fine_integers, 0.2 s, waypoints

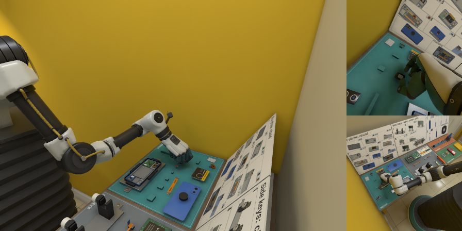R 451 -475 20, 17 2 -98, 11 -99 0, 11, tips 18 29 106, 18 65 108, 7 44 74, -9 40 66, -21 40 59. Base. Camera -161 -843 521, 77 52 -37, 56 -83 1
45089,-47485,1965,-31146,-1702,-2712,1058,1772,2880,10623,1778,6514,10804,659,4362,7442,-947,3963,6578,-2089,3953,5919,0,0,0

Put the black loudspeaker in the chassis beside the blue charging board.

45829,-47277,996,-31143,-1700,-2701,1034,1765,2874,10624,1778,6521,10800,657,4364,7452,-950,3971,6588,-2071,3954,5905,8,1,3
